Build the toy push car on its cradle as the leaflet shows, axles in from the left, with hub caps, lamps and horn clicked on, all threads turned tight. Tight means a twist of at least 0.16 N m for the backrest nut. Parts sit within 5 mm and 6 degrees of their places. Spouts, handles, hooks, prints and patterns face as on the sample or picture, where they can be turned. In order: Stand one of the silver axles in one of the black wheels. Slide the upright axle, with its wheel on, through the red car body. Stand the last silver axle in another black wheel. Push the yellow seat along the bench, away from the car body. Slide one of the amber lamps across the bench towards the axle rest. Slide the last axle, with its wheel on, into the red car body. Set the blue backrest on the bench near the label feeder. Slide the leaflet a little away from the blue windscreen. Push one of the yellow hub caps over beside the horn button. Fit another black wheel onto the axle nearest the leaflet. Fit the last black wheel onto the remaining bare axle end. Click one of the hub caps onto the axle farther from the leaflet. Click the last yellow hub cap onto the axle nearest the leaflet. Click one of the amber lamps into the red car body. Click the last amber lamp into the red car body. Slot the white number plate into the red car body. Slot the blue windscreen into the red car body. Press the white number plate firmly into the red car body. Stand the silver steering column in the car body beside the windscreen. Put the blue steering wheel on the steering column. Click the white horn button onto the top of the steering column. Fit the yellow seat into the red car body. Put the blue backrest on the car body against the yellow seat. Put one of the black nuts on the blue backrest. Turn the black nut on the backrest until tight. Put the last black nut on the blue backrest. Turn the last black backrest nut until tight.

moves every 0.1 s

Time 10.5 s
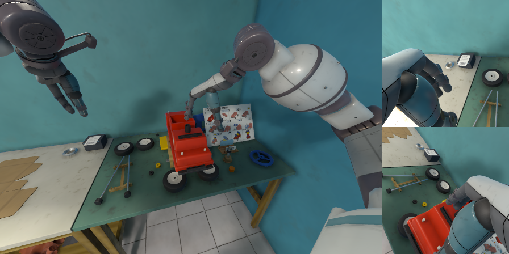C530 R515553355500600500425500566119t521486652i530630654m506630655e637552335 L409545356503599513585504448038t522474653i534416655m509415655e365519242 E466529

L492554505503491499500t500491500m500505500e494527501
L492554505503491498500t500493499i499507499m500504499e495526501
L492554504503490498500t499500500i500501500m500501500e496526502
L492554504503490499500t500499500m500501500e497527503
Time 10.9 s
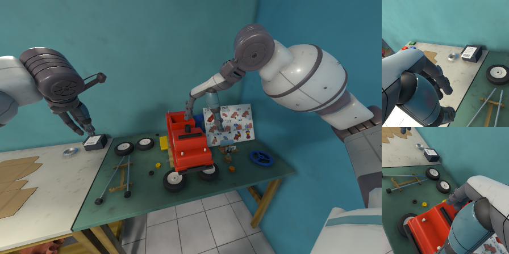C530 R515553355500600500425500566119t521486652i530630654m506630655e638552335 L406565358503599517591504458024t522465653i533421654m509420654e363530243 E466529

L492554504503491499500t500493498i500503499m500503499e499528505
L492553505503491499500t500498500i500499500m501500500e500527505
L491555504502491499500m500499500e501529506
L491554505503491499500m500498501e502529506
